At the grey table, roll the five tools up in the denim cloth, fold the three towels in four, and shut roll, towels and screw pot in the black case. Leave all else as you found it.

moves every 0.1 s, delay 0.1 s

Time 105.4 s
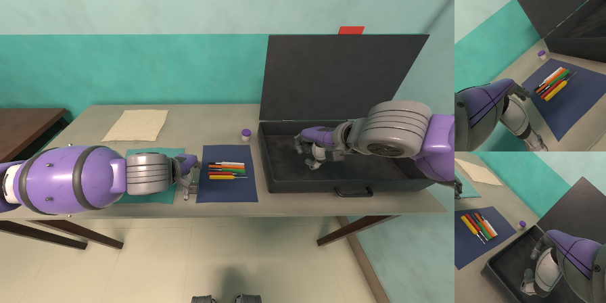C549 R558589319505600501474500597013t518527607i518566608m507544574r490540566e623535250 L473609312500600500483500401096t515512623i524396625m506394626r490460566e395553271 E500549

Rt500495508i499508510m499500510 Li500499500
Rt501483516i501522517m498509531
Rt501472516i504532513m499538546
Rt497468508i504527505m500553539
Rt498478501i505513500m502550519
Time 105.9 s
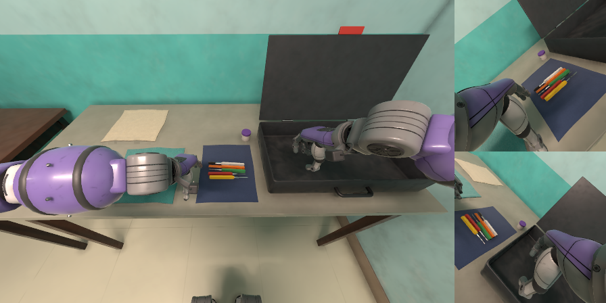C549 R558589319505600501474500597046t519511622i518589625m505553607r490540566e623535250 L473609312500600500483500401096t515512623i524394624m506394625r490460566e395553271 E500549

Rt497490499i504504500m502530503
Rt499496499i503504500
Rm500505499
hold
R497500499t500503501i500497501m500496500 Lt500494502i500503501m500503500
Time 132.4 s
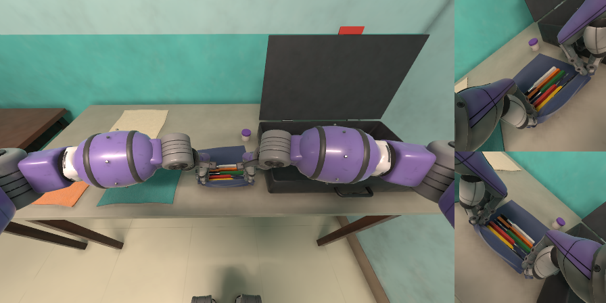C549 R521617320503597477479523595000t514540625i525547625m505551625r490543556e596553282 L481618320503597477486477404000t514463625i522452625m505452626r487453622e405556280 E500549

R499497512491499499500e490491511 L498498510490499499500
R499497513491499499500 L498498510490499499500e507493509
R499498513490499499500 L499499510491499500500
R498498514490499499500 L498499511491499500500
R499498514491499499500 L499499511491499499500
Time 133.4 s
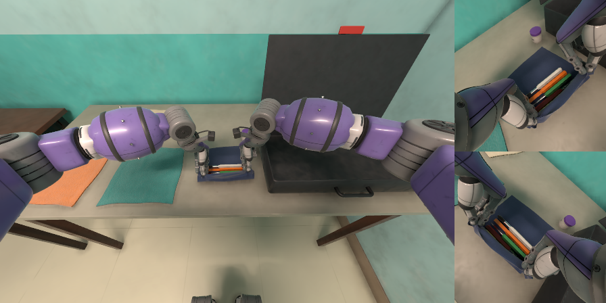C549 R520614329506588453477547585000t514540625i525547625m505551625r490543556e586549290 L480617326506588453488454412000t514463625i522453625m505452626r487453622e411553286 E500549

hold
hold
hold
hold
hold
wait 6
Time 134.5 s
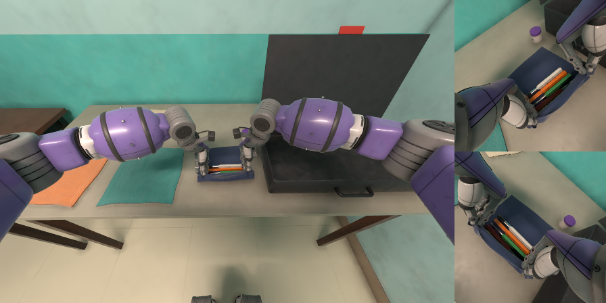C549 R520614329506588453477547585000t514540625i525547625m505551625r490543556e586549290 L480617326506588453488454412000t514463625i522453625m505452626r487453622e411553286 E500549

hold
hold
hold
hold
hold
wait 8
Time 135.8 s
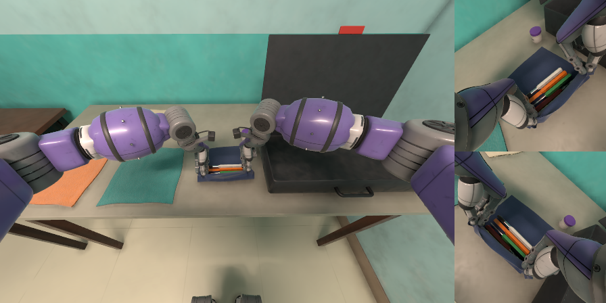C549 R520614329506588453477547585000t514540625i525547625m505551625r490543556e586549290 L480617326506588454488454412000t514463625i522453625m505452626r487453622e411553286 E500549

hold
hold
hold
hold
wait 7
R500500502 L499500501
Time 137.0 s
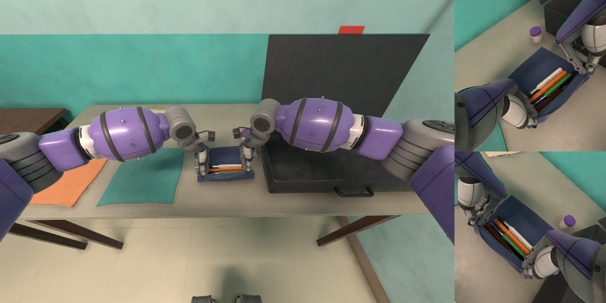C549 R520614329506588453477547585000t514540625i525547625m505551625r490543556e586549290 L480617326506588454488454412000t514463625i522453625m505452626r487453622e411553286 E500549

R500501507498500500500 L499500506498500500500
R499502511496500500500 L498501512496500500500
R498503514496500499500 L499502514495500500500
R498503514496500499500 L499502513496500500500
R498503513496500499500 L498501513496500499500
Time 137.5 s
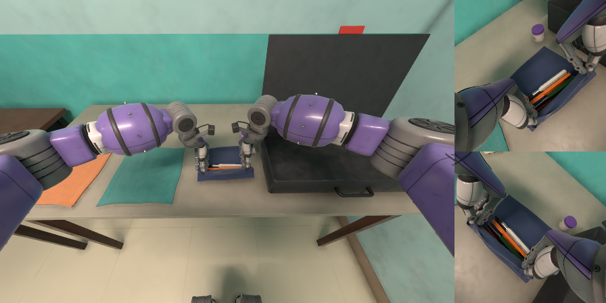C549 R519615333507586449477551583000t514540625i525547625m505551625r490543556e582549292 L480617331506585448488449415000t514463625i522453625m505452626r487453622e414553288 E500549

R498504513496500499500 L498502513496500499500
R499505513497500500500 L498503513497500500500
R499505513497500500500 L499503513497500500500
R499506513497500499500 L499503512497500500500
R498506512497500499500 L499504512497500500500
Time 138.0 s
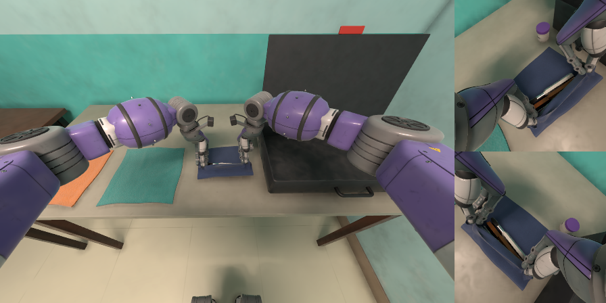C549 R518617340507582443478557579000t514540625i525547625m505551625r490543556e573551295 L479619338507582443487444418000t514463625i522453625m505452626r487453622e420553291 E500549

R498507512497500500500 L498505511497500499500
R499507511498500500500 L499505510497500499500
R500505506 L500503506
R500501502
R500500500500500500500
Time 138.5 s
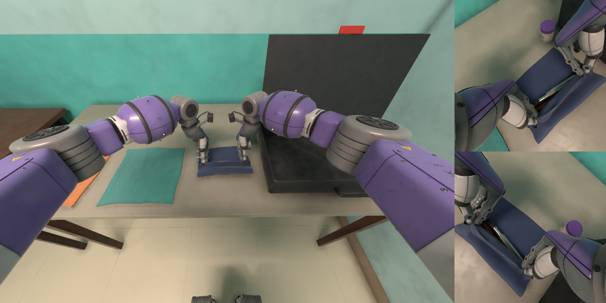C549 R518620345507579439478561576000t514540625i525547625m505551625r490543556e564552297 L478620342508579439487440421000t514463625i522453625m505452626r487453622e427554293 E500549

hold
hold
R500500503 L499501504501500500500
R500501506501500500500 L499501507
R499501506502500500500 L499502508502500501500
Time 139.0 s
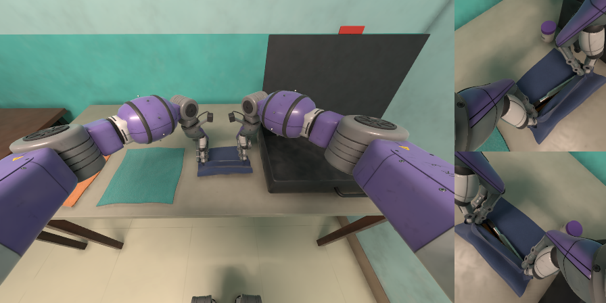C549 R518621346507579439478561576000t514540625i525547625m505551625r490543556e563552298 L478621343508579440487441421000t514463625i522453625m505452626r487453622e427554293 E500549

R499502506503500500500 L499502508
R500503506503500500500 L499502508503500500500
R500503505504500500500 L499503507504500500500
R499504504505500501500 L499505506505500501500
R499505504505500501500 L500505505505500501500e498498499
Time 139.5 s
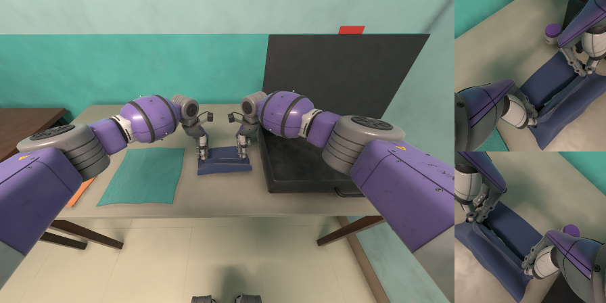C549 R517622349507583444478556580000t514540625i525547625m505551625r490543556e562552298 L478622347507582444487445418000t514463625i522453625m505452626r487453622e429554294 E500549

R499507504505500501500 L500506505505500500500
R499507504505500501500 L499506505505500500500
L499505502
R500501501
R500500501
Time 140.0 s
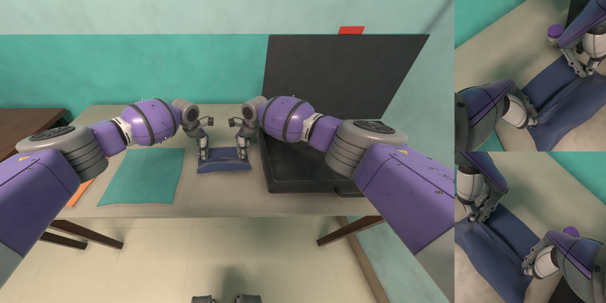C549 R517625351506586450477550584000t514540625i525547625m505551625r490543556e564554297 L478625350506586450488451414000t514463625i522453625m505452626r487453622e428555294 E500549

hold
hold
hold
R500501497 L500501497
R500502494 L501502495
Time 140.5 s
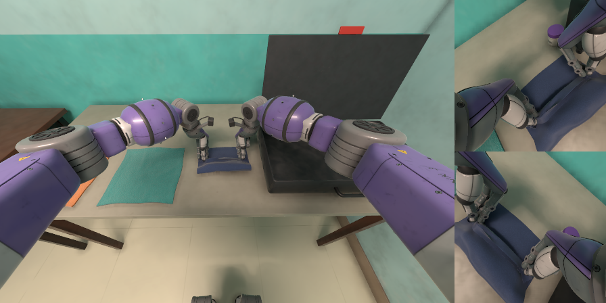C549 R517625351506586450477550584000t514540625i525547625m505551625r490543556e564554297 L478625350506586450488451414000t514463625i522453625m505452626r487453622e428555294 E500549

R500502493e507497499 L501502493
R501501493 L501502492
R501500494 L501502492
R500501493 L502502493
R500501493 L501502493
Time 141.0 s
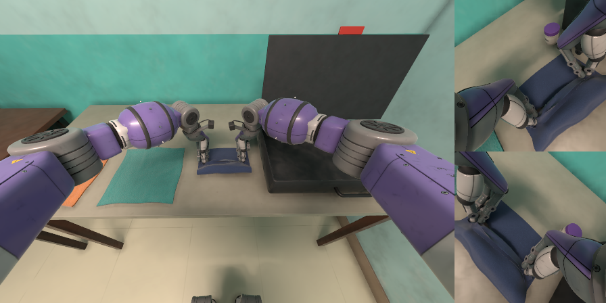C549 R517626348506587450477550584000t514540625i525547625m505551625r490543556e567553296 L478625346506586450488451414000t514463625i522453625m505452626r487453622e425555293 E500549

R501501493 L501502493
R501500493 L501501492
R500500493 L501500493t503474489i497512494m500508496
L500500496t502482494i498508497m499505498
L500500499
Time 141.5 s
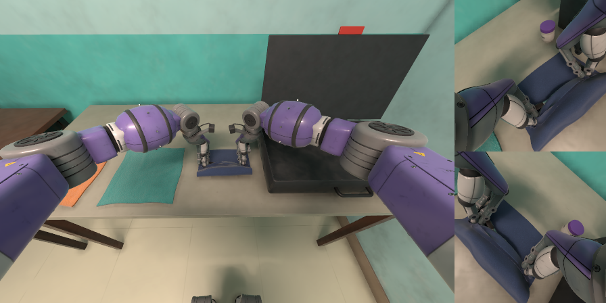C549 R517626344506587450477550584000t514540625i525547625m505551625r490543556e571554295 L479626343506586450488451414000t515463625i524453624m505452626r487453622e423556291 E500549

R500500500
hold
hold
hold
hold
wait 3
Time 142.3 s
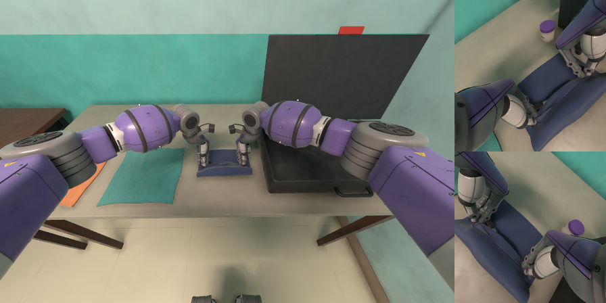C549 R517626344506586450477550584000t514540625i525547625m505551625r490543556e571554295 L479626342506586450488451414000t513463625i522452625m503452626r487453622e423556291 E500549

hold
R500498500 L500496501
R500497501 L500493501
R501497501 L500492502
R500498501 L500495503
R500499502501500500500 L500498504501500500500
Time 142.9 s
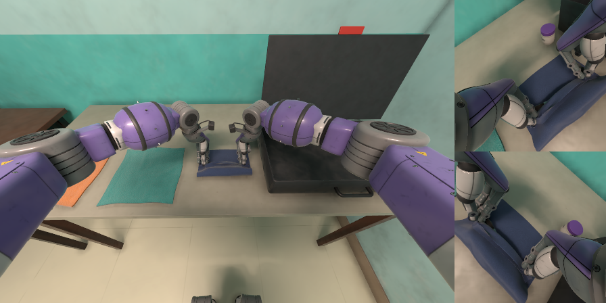C549 R518625344506586450477550584000t514540625i525547625m505551625r490543556e571553295 L479623343506586450488451414000t513463625i522452625m503452626r487453622e422555291 E500549

R500499503 L500499504502500501500
R500500503502500500500 L499500505
R500500503 L499501507502500500500
R500500502501500500500 L499502508
R500500503502500500500 L499503507501500500500
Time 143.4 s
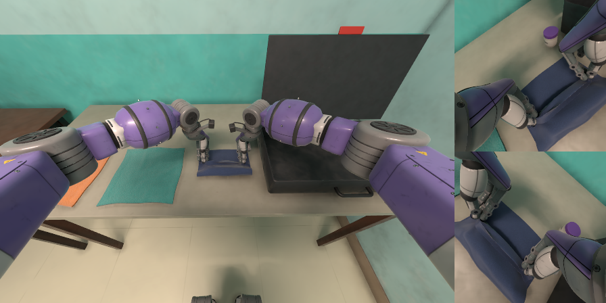C549 R517625346506588452477548585000t514540625i525547625m505551625r490543556e571553295 L478623346506588453488453412000t513463625i522452625m503452626r487453622e423555292 E500549

L500502505
hold
L500500500
hold
hold
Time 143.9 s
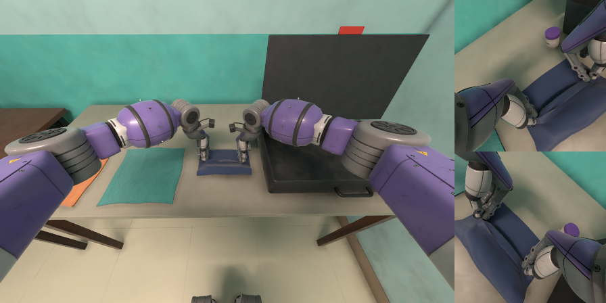C549 R517625346506588454477546586000t514540625i525547625m505551625r490543556e571553295 L478624348506588453488454412000t513463625i522452625m503452626r487453622e425555292 E500549

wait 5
R500499501t504527487i495490495m500488493r500500501 L500500501t503485495i499506497m501504497r500499500
R500499502t503512494i499501499m500499497r500499504 L500499502t503494497i499497500m501495499r500492500
R499499502t502495499i500513501m502510500r500499505 L500499502t502505499i500487502m501487500r500485500
R499499502t502488500i501516501m504515501r500497507 L500499502t502510500i499489500m501488500r500484500
R500499502t501485501i500517500m503514501r500498507 L500499502t501512501i499485500m500487500
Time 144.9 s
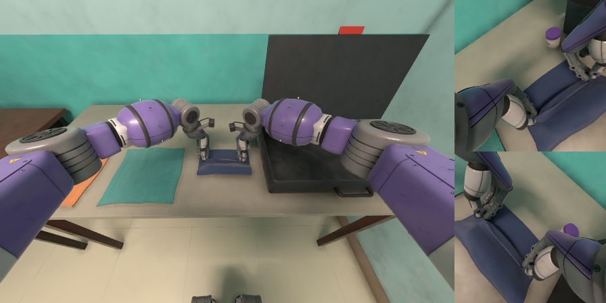C549 R517624347506588454477547586000t514541623i524552625m504554624r490542559e571553295 L478624348506588453488454412000t514461624i521447626m504446626r487445622e425555293 E500549

R500499502t500490501i499509500m501507501r500499505 L500499502t500507500i500492499m500493499r500495500
R500499502t500497500i499502500 L500499502t500502500i500495500
R500499502m499499500 L500499502
R501499502 L500499502
R501499501m500499500 L500499502
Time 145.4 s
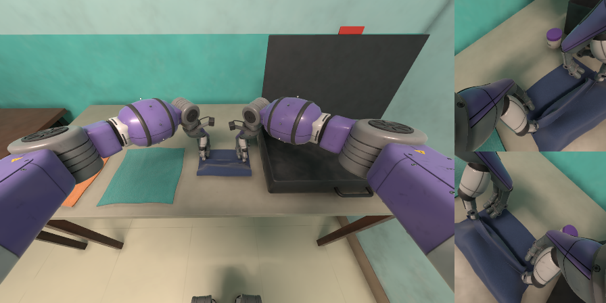C549 R517624348506588454477546586023t515528624i524566626m506566625r490540566e570553296 L478623350506588453488454412023t515472625i521434625m504434625r487434622e426555293 E500549

R500499501
hold
hold
hold
R500495501 L500492501
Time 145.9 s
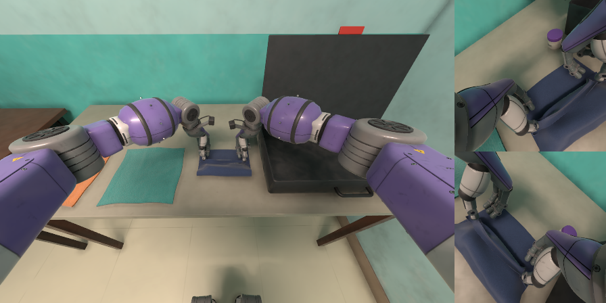C549 R517623349506588454477546586022t515528624i524565626m506565625r490540566e570553296 L478623350506588453488454412023t515472625i521434625m504434625r487434622e426554293 E500549

R500490502 L500483502
R500486502 L500481503e497488503
R500484502 L500485501
R501481501501499500500 L500486500502500500500
R501478498503499501500 L500488498504499501500
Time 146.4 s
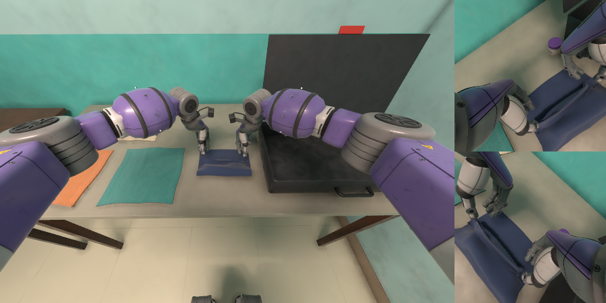C549 R517617349506589454477546586022t515528624i524565626m506565625r490540566e571550296 L478615351506588453488454412023t515472625i521434625m504434625r487434622e425550294 E500549

R502474491507498503500e525486494 L502491493507498503500
R504470482511496504500 L505492487510498503500
R507468475512495505500 L507493482512498503500
R508469472512495505500 L507495481513498504500
R510474473511495504500 L506497485511499503500
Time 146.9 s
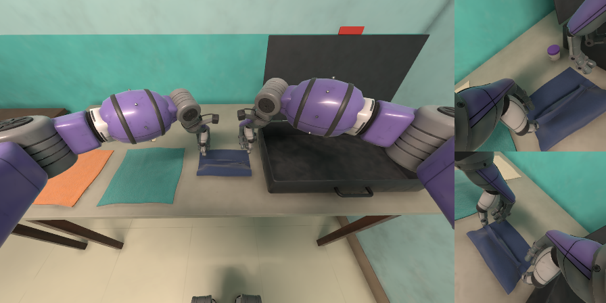C549 R520602342502596471469529591022t515528624i524565626m506565625r490540566e586544292 L480611345502595470493470405023t515472625i521434625m504434625r487434622e418548291 E500549

R513479475509493503500 L506497489509499502500
R517483478507491502500 L505498493506499501500
R522485480506490502500 L505498495504499500500
R529487481505490501500 L504499496503500500500
R535488481505490501500e533489464 L504499497503500500500
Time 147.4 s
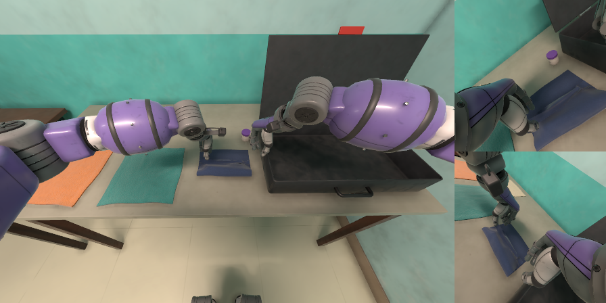C549 R529591330501599487454512588022t515528624i524565626m506565625r490540566e604540279 L483609341500599484496484401023t515472625i521434625m504434625r487434622e415549289 E500549

R539490482505490501500 L504498497503499500500
R545491482505490501500 L504498497503499500500
R548494482505490501500 L504499498504500500500
R548497484505491501500 L503500499504500500500
R530499490503494501500
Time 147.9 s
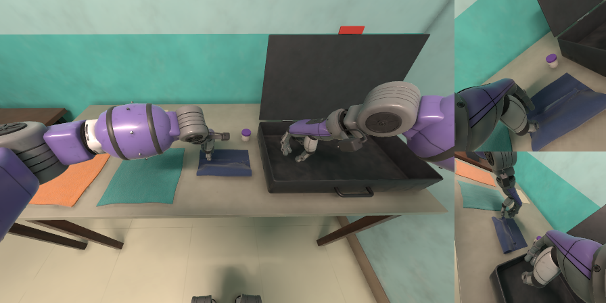C549 R552586320501600498439502579022t515528624i524565626m506565625r490540566e621535254 L485609340500600490496490401023t515472625i521434625m504434625r487434622e415549289 E500549

R511499497
hold
hold
hold
hold
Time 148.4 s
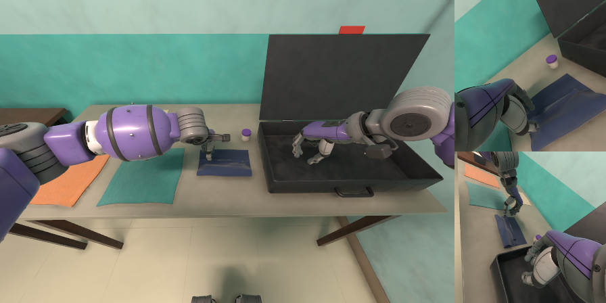C549 R558586319500600500436500577022t515528624i524565626m506565625r490540566e624534246 L485609340500600491496491400023t515472625i521434625m504434625r487434622e415550289 E500549

L505502499t500505500i500495500m500495500r500494500
L510504497501499500500t500511500i500489500m500489500r500490500e508501504
L513506496502499501500t500516500i500485500m500485500r500489500e510502505
L512505497503499501500t500518500i500483500m500483500r500487500
L512505497502499500500t500518500i500483500m500483500r500485500
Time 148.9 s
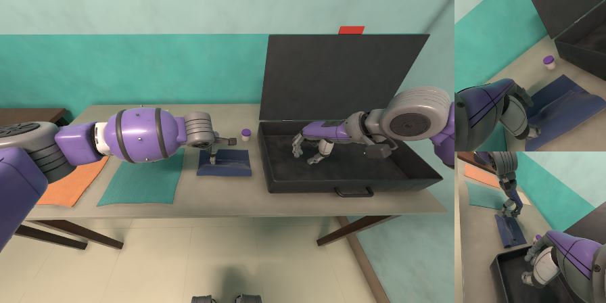C549 R558586319500600500436500577022t515528624i524565626m506565625r490540566e624534246 L489610339500600493497493400048t515485625i521422625m504421625r487424622e417550290 E500549

L512505497502499500500t500518500i500483500m500483500r500481500
L512506497i500488500m500488500r500484499
L512506497502500500500m500493500r500490499
L512505497502499500500
L512505496502499500500
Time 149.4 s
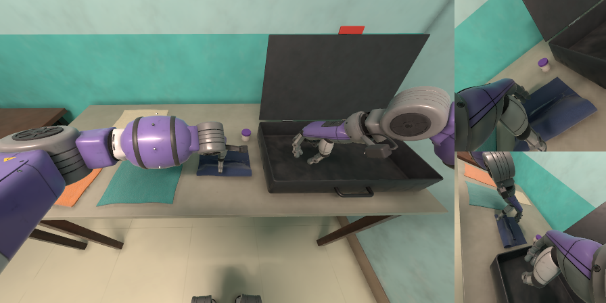C549 R558586319500600500436500577022t515528624i524565626m506565625r490540566e624534246 L496613337500600497499497400089t515505625i521401626m504401625r487401621e423554292 E500549

L512505496502499500500
L511505497502500500500
L507503498
hold
L500500500
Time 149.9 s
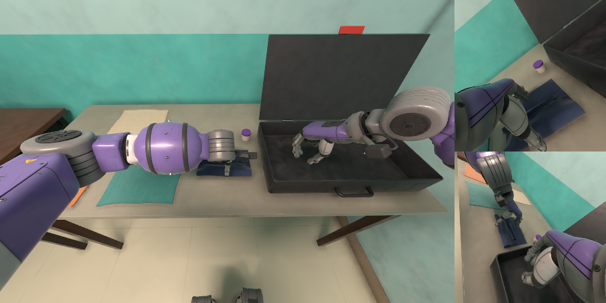C549 R558586319500600500436500577022t515528624i524565626m506565625r490540566e624534246 L501615336500600500500500400090t515506625i521401626m504401625r487401621e428557293 E500549

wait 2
L499500500 B501500500
L498500498 B502499500
L497500497 B503497500
L496500496 B504496500
L496500495e494497499 B505495500
L494500493e493497498 B507494500
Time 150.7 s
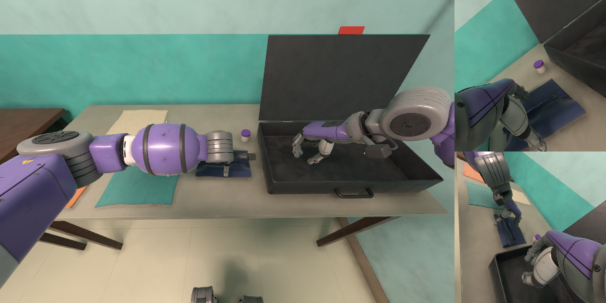C549 R558586319500600500436500577022t515528624i524565626m506565625r490540566e624534246 L500615335500600500500500400090t515506625i521401626m504401625r487401621e426557292 E500549

L493500493e492499497 B508493500
R500501501 L492501492e491500496 B508492500
L491501490e490500496 B509491500
L491500490e490499495 B510491500
L490500490 B511490500
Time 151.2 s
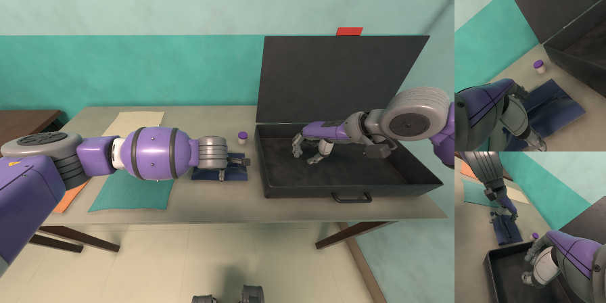C549 R558586319500600500436500577022t515528624i524565626m506565625r490540566e624534246 L496615330500600500500500400090t515506625i521401626m504401625r487401621e422556291 E500549

L489500490 B512489500
L489501488 B512489500
L489500488 B511489500
L489500488 B511489500
L489500488 B512489500
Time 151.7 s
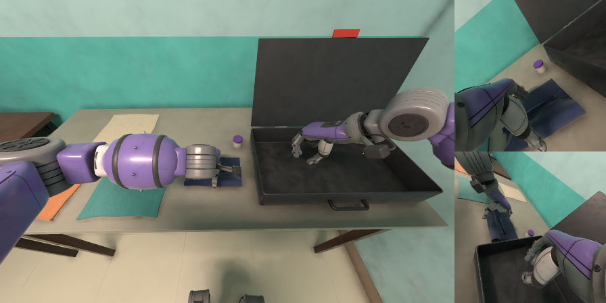C549 R558586319500600500436500577022t515528624i524565626m506565625r490540566e624534246 L490616324500600500500500400090t515506625i521401626m504401625r487401621e415556287 E500549

L489500489 B512489500
L490501489 B512490500
L490500489 B511490500
L490500489 B511490500
L490500490e490496495 B510490500
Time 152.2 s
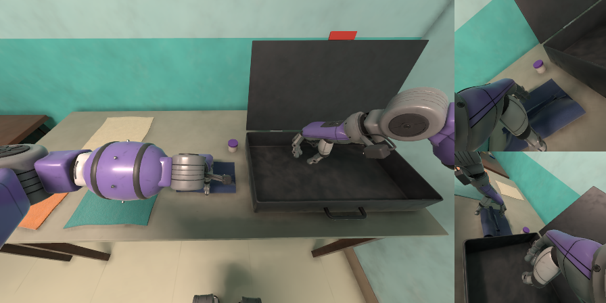C549 R558586319500600500436500577022t515528624i524565626m506565625r490540566e624534246 L484616318500600500500500400090t515506625i521401626m504401625r487401621e409556283 E500549

L492500491 B509492500
L492500492 B508493500
L492500492 B507493500
L493500494 B506494500
L496500495 B505495500
